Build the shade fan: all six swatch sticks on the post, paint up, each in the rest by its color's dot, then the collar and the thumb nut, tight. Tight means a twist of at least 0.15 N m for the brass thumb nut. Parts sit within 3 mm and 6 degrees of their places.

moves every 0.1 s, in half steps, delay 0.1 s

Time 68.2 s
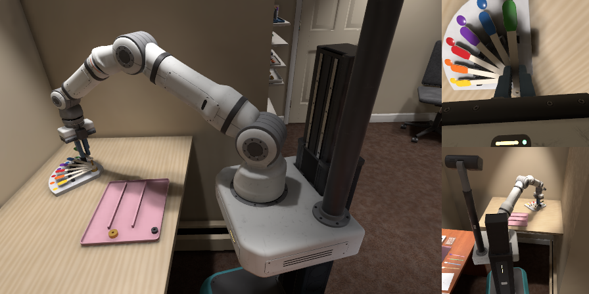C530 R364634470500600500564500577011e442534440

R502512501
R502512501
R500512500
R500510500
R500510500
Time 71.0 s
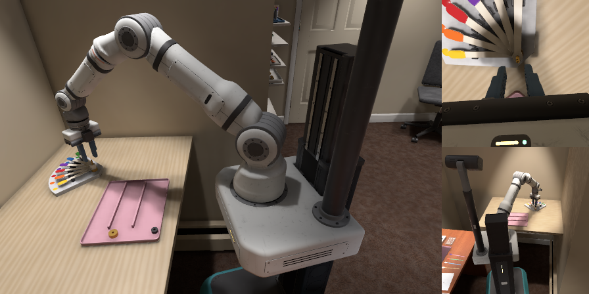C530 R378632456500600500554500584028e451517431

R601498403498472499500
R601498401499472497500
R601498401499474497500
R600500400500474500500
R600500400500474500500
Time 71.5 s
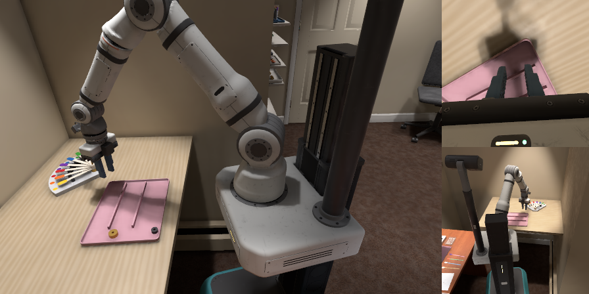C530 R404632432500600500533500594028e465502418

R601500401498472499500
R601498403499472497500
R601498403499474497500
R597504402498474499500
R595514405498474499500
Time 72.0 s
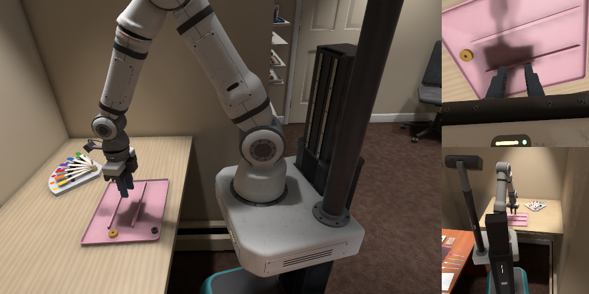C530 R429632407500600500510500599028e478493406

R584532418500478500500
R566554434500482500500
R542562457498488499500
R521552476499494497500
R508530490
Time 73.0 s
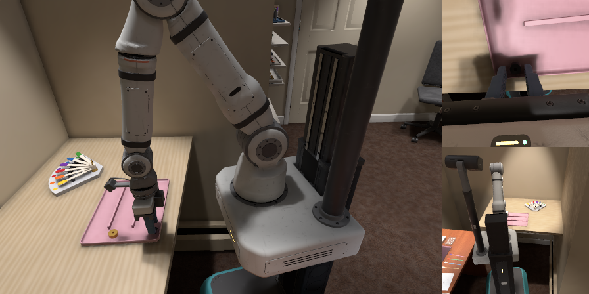C530 R447645390500600500494500600028e471497395

hold
R502502501
R503506499
R503508499
R503510499
R502512501
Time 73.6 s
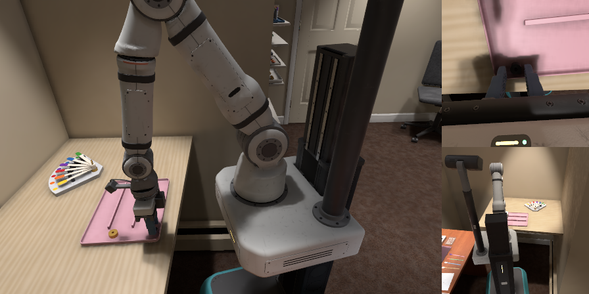C530 R447647390500600500494500600028e470498395

R500512500
R500512500
R500510500
R500512500
R500512500
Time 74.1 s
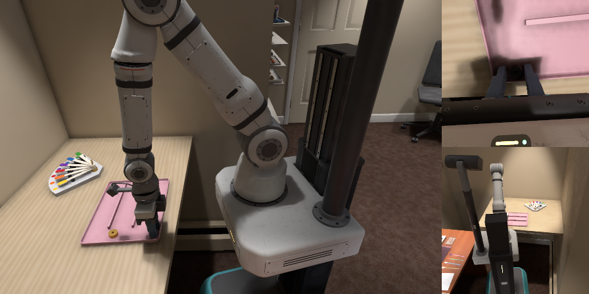C530 R447650390500600500494500600028e467500394

R500512500
R500500500 B500500500
hold
hold
hold
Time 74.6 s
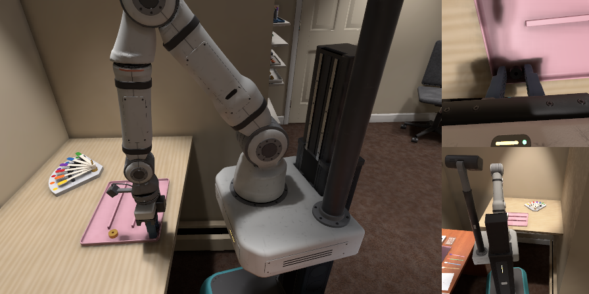C530 R447650390500600500494500600028e467500394

hold
hold
R502500501500500500472
hold
hold
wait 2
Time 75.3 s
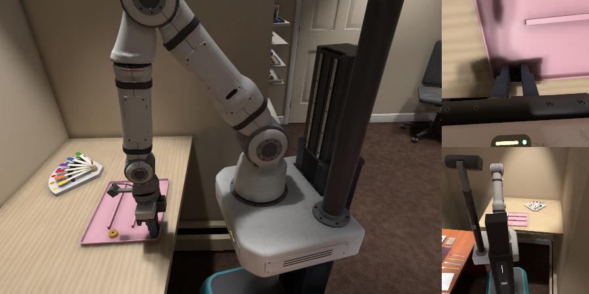C530 R447650390500600500494500600017e467500394

hold
R500496500
R500484500
R497466501
R492438508
R482420517
R463422537
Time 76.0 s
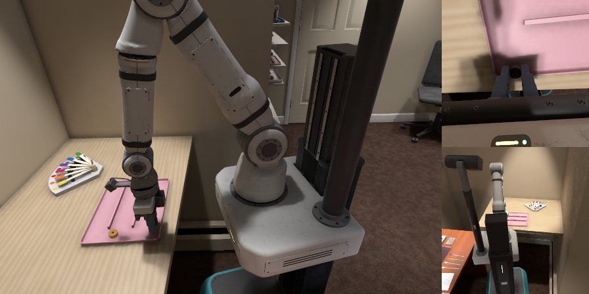C530 R446641391500600500494500600017e478493398

R441442558500498500500
R420468579
R405488593
R399500599
R397502602
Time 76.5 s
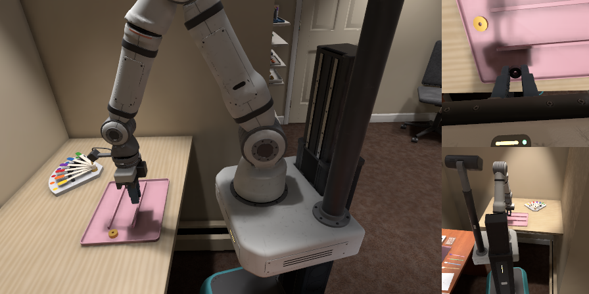C530 R429631408500600499493501600017e476494409

R397502602
R397502602
R396502600502498501500
R396502600
R398502601
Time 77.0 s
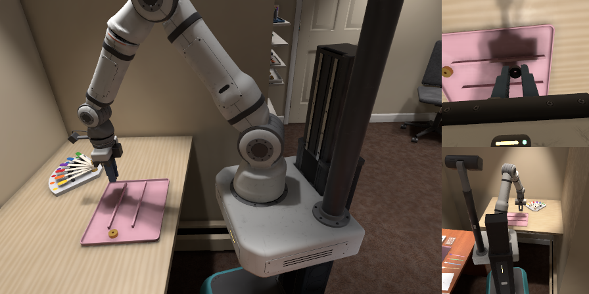C530 R403631433501600500492500600017e462504421

R398502601
R399502599
R406502591499498502500
R424502575
R443504554
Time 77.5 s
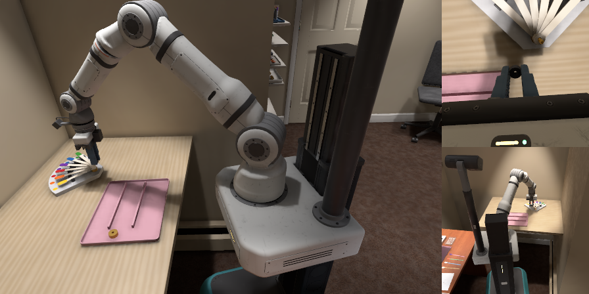C530 R378631457500600499491501600017e449520434

R465510531502500501500
R485516515
R496512505
R500506500
hold
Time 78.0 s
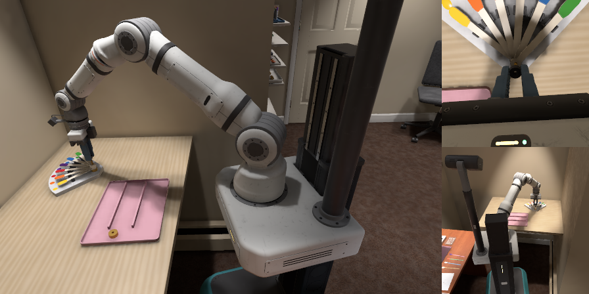C530 R372633463500600500491500600017e446526436

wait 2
R500502500
R503504499
R504508500
R504508500
R502510501
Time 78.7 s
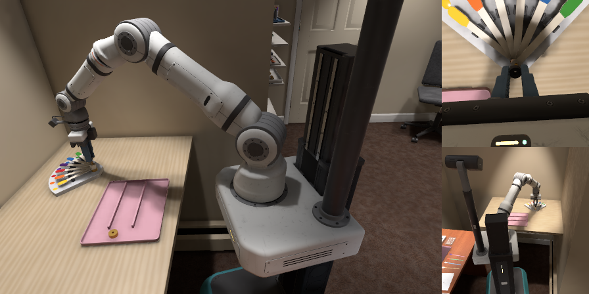C530 R372634463500600500491500600017e446526436

R500510500
R500512500
R500512500
R500510500
R500510500
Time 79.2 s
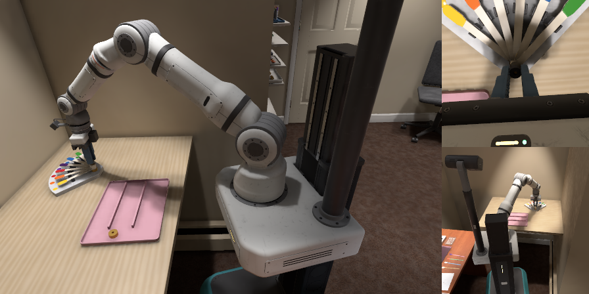C530 R373637463500600500491500600017e445527437

R500510500
R500510500
R500508500
hold
hold
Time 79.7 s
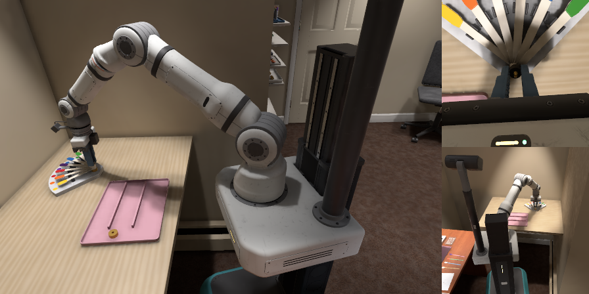C530 R373640463500600500491500600017e444528437

hold
hold
R502500501500500500510
R502500501500500500509
hold
hold
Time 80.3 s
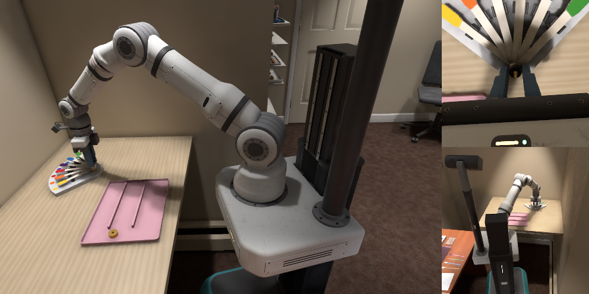C530 R373640463500600500491500600027e444528437

hold
R500490500
R500478500500500500509
R502464494
R506460490
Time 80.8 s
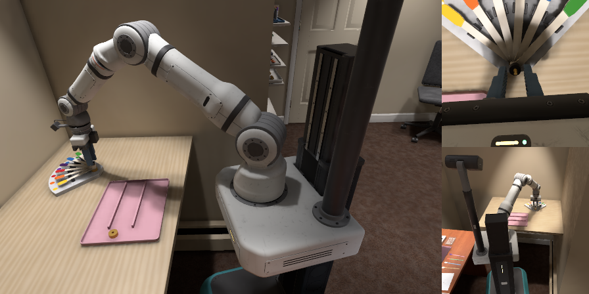C530 R373636463500600500491500600033e446526436

R516466472
R530484448
R547496418
R561500395
R570498384500502500500
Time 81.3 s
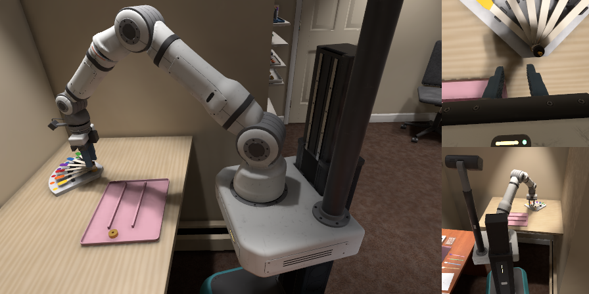C530 R381632448500600500491500600035e452515428

R574498379
R573498376
R573500376
R573500376
R573500376
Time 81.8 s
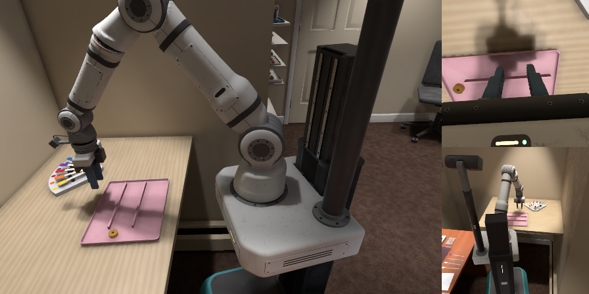C530 R400632417499600500492499600035e462503412

R572502378498502499500
R569510381
R560530397
R547554418
R530562448
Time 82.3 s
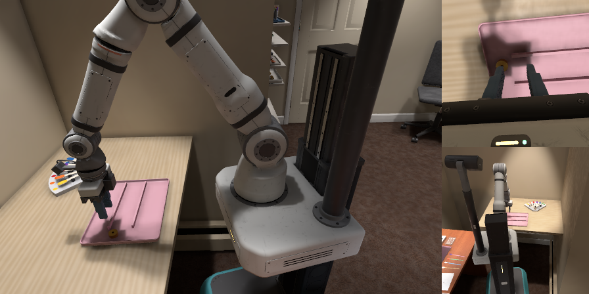C530 R416637390499600500493500600035e466500398

R515550474
R506528490500500500500
R502514496
hold
hold
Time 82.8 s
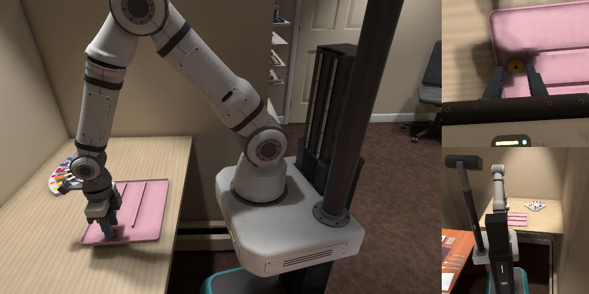C530 R418645386500600500493500600035e461504395

hold
hold
R499502502
R499506502
R500510500
R500510500
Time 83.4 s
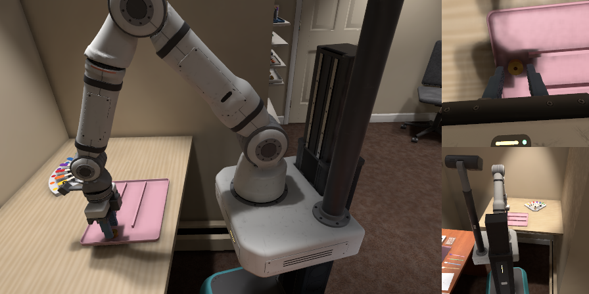C530 R418646387500600500493500600035e460505395

R500510500
R500510500
R500512500
R500512500
R500512500
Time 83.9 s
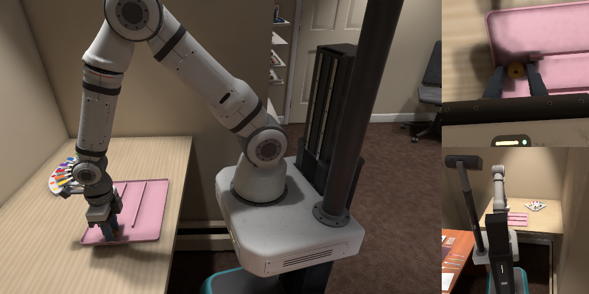C530 R418649387500600500493500600035e458507395

R500512500
R500512500
R500500500
hold
hold
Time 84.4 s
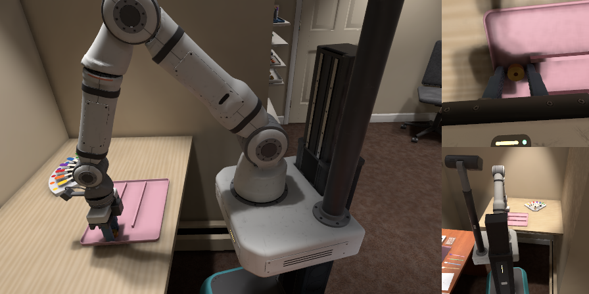C530 R418650387500600500493500600035e458507395

hold
hold
hold
R500500500500500500465
hold
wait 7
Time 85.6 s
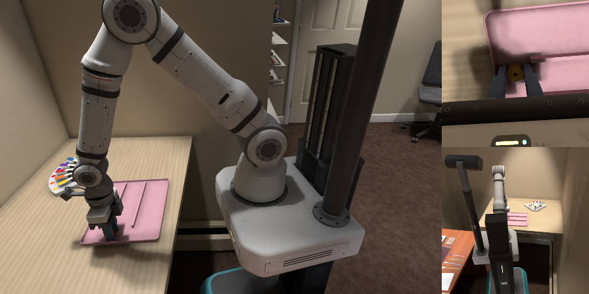C530 R418650387500600500493500600025e457507394

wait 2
R500490500
R500476500
R498450506
R494424515500496500500
R479418535500490500500
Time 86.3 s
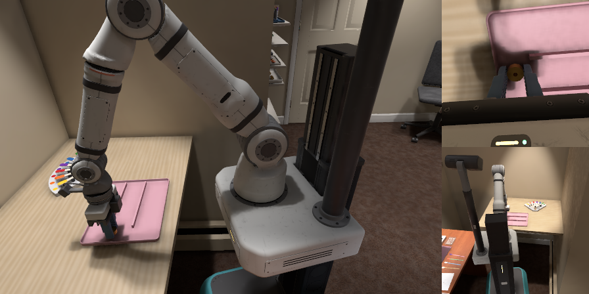C530 R417643387500600500493500600025e464502396

R466430557500482500500
R448458584501474498500
R437480606501468498500
R431496619500466500500
R428500622500464500500
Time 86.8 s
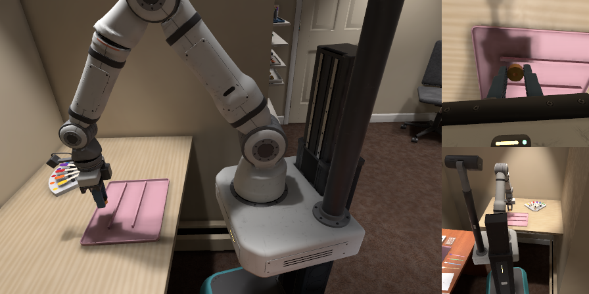C530 R406631406500600500473500596025e464501408

R427500624502462501500
R427502624502462501500
R427502624501464503500
R428502622500464500500
R429500620502464501500
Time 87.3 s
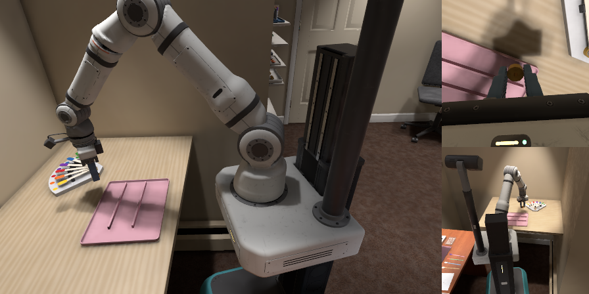C530 R388631437500600499444501583025e454511424

R430502616502464501500
R440500599501470503500
R453502576499478502500
R472506547502486501500
R486514524502492501500
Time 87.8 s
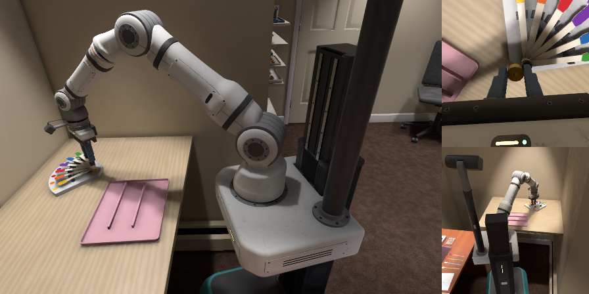C530 R373631461500600499425501566025e447524435

R494514508
R499510502
hold
hold
hold
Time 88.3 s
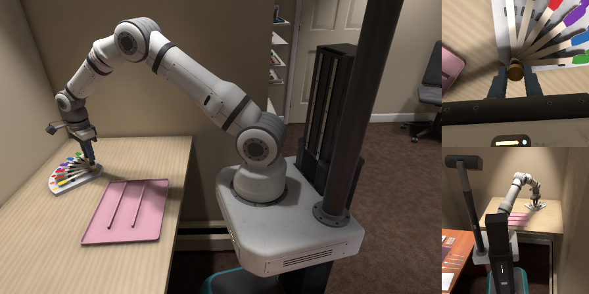C530 R372633463500600500424500564025e446525436

R500500500
R502504501
R502506501
R502508501
R500508500
R500508500
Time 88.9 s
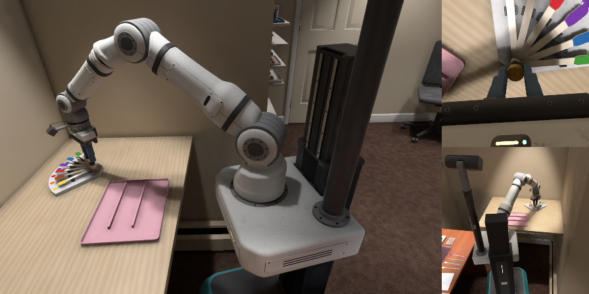C530 R372635463500600500424500564025e446526436

R500508500
R500506500
R500504500
R500504500
R500504500
R500506500
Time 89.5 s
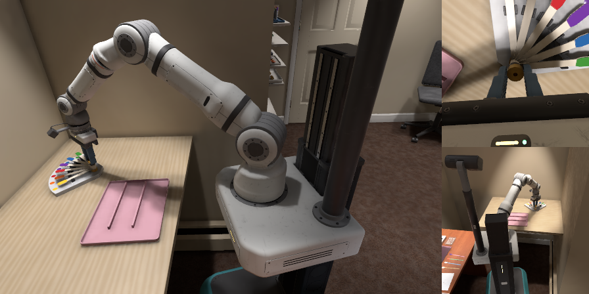C530 R372636463500600500424500564025e445527436

R500508500
hold
R500500500
hold
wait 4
R500500500500546500500
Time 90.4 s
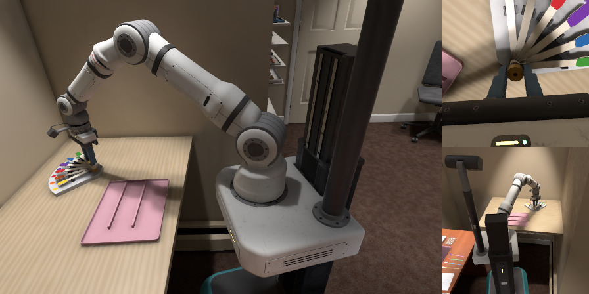C530 R372636463500600500424500564025e445527436

R500500500500590500500
R500500500500616500500
R500500500500618500500
R500500500500618500500
R500500500500618500500
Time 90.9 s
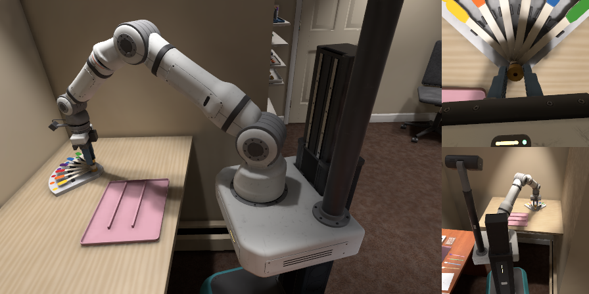C530 R372637463500600500504500600025e445527436

R500500500500618500500
R502500501500620500500
R502500501500620500500
R502500501501618498500
R502500501501618498500
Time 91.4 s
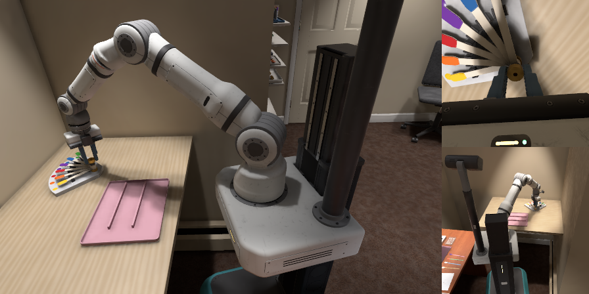C530 R372637463500600500588500548025e445527437

R502500501500618500500
R502500501500618500500
R502500501501618498500
R502500501501618498500
R502500501500618500500
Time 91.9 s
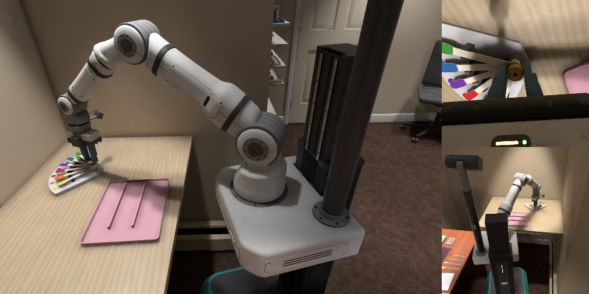C530 R372637463500600500587500450025e445527437

R503500499500620500500
R503500499501620498500
R503500499501618498500
R503500499501610498500
R503500499500572500500
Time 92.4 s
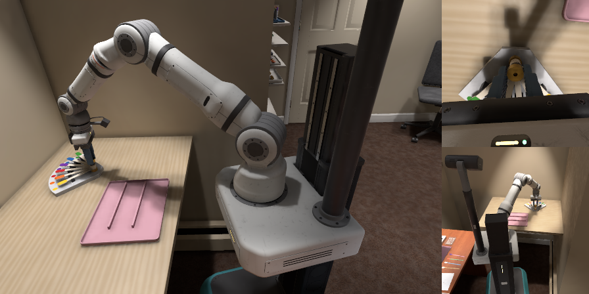C530 R373637463500600500503500400025e445527437

R502500501500530500500
hold
R502500501501500498500
hold
hold
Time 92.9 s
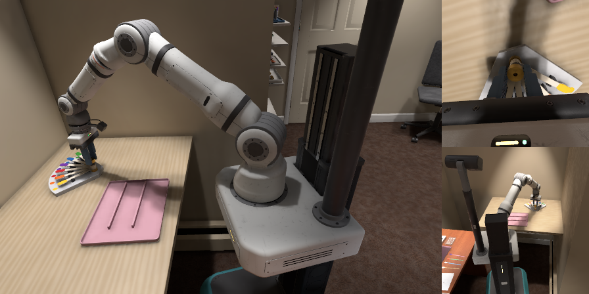C530 R373637463500600500490500401025e445527437

hold
R502500501500500500510
R502500501500500500507
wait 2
R498500499500474500500
R498500499500432500500
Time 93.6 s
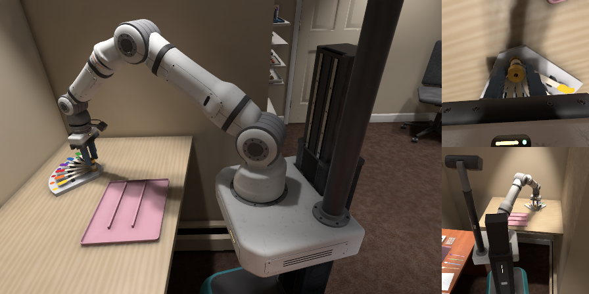C530 R373637463500600500490500400032e445527437

R498500499500396500500
R498498499500384500500
R500498500500382500500
R500500500500382500500
R500500500498382499500
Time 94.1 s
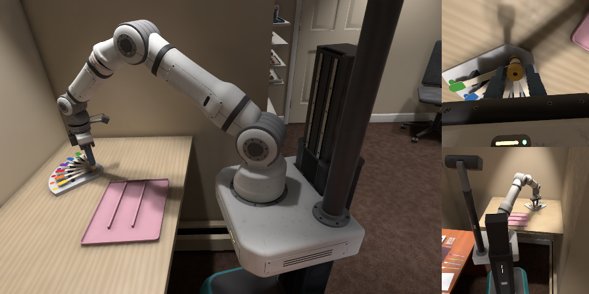C530 R372637463500600500572500431032e445527436

R500500500498382499500
R500500500499382502500
R502500501499380502500
R502498501500380500500
R500500500500382500500
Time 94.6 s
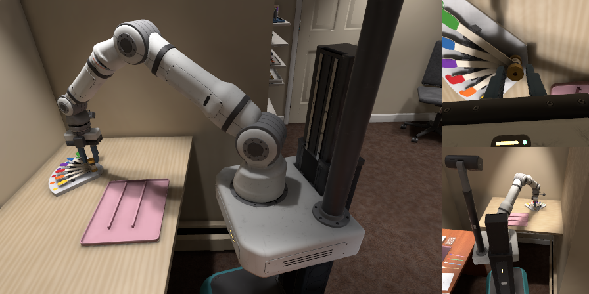C530 R373637463500600500596500527032e445527437

R498500499500382500500
R500500500500382500500
R500498500500382500500
R500500500500382500500
R500500500500382500500
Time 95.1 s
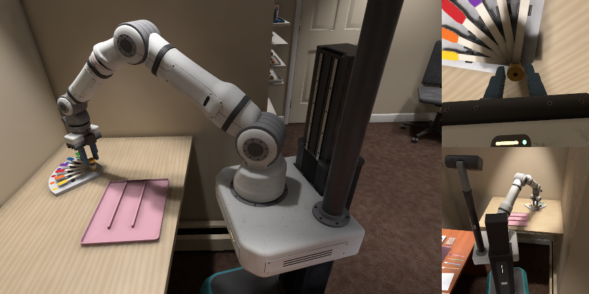C530 R372637463500600500527500596032e445527436

R502500501500382500500
R502500501500382500500
R500498500500382500500
R500500500500382500500
R500500500500382500500
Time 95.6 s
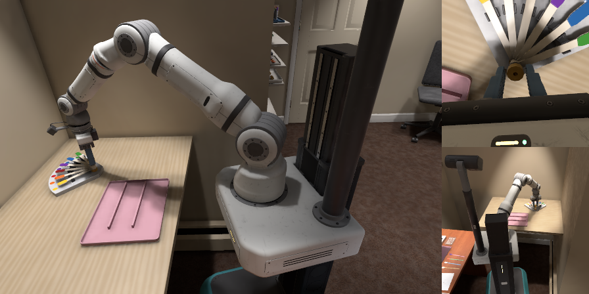C530 R372637463500600500432500573032e445527437

R500500500500380500500
R500498500500380500500
R500500500500382500500
R500500500500382500500
R500500500498382499500
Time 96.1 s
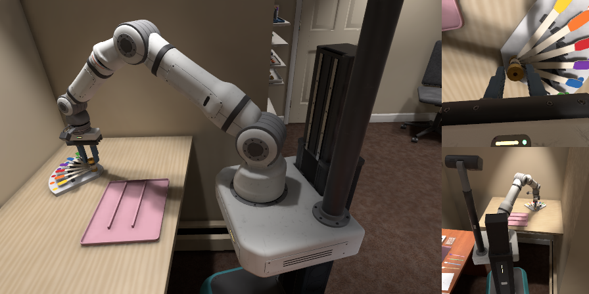C530 R372637463500600500402500479032e445527436

R500498500498382499500
R502500501499406502500
R502500501499450502500
hold
hold
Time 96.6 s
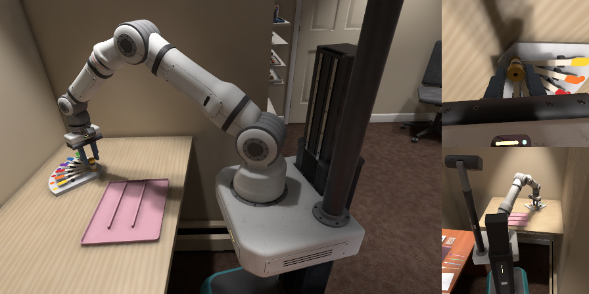C530 R373637463500600500442500419032e445527437

R500500500500500500468
hold
hold
hold
hold
